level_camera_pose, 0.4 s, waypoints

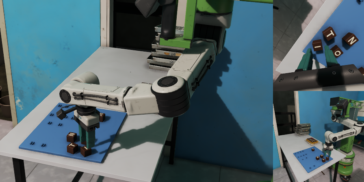R -146 749 1088, 1 100 1, -60 0 80, 37. Base. Camera 811, 2 45 90, 100 -4 0
R463687522501600501440500580037 B500500500

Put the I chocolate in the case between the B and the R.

R463688521500600500439500579037
